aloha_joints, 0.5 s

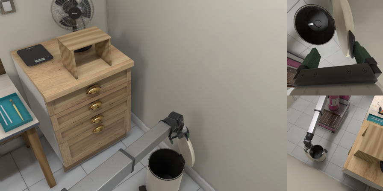R joints -11 83 269 276 -9 -70 -55, 1041 188 602, 24 -10 -97, 90 -36 26, 94. Camera 237 -383 1771, 50 56 -66, 77 -63 4
[-0.191, 1.442, 0.269, 0.276, -0.148, -1.222, -0.964, 1.00]

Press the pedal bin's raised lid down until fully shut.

[-0.259, 1.388, 0.223, 0.229, -0.165, -1.180, -0.886, 1.00]
